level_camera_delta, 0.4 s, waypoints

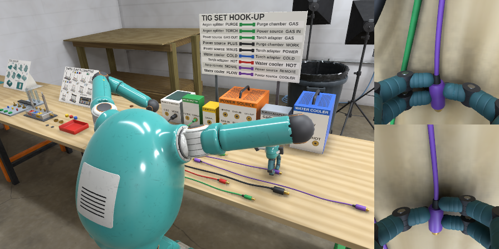R 341 758 990, 11 99 -5, 50 -1 87, 10, tips 0 -16 129, 12 10 131, -12 12 130. L -246 760 1326, -10 99 6, -50 0 -87, 9, tips 0 15 128, 12 -11 130, -12 -12 130. Base. Camera 762, -3 44 90, 100 7 0

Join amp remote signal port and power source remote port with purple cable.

R495480500500500500490t500513493i500490494m500488494 L500470495500500500491t500486492i500512494m500513493 B500500500
